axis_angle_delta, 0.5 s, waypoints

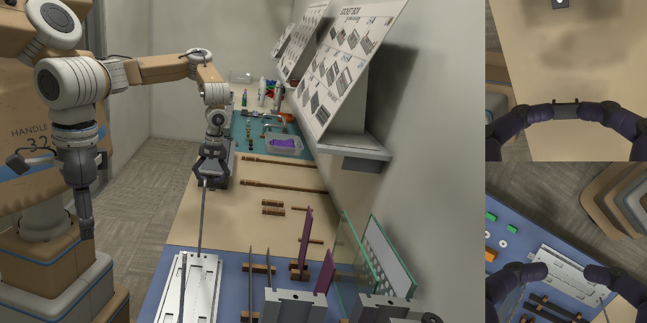R 345 -238 281, 1 -1 -100, -71 70 -1, 33, tips 0 -25 130, 0 24 131. L 359 342 91, 0 -1 -100, 98 19 0, 19, tips 0 18 129, 0 -18 130. Base. Camera 680 -611 627, -20 89 -40, 95 27 12

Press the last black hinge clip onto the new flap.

right position: 0.0 0.0 0.0; thumb: 0.0 0.0 0.0; index: 0.0 0.0 0.0
left position: 0.7 9.3 1.2; rotation: 0.14 0.04 0.99 3.4; gripper: 0.5; thumb: 0.0 -1.4 -0.9; index: 0.0 2.3 -1.4
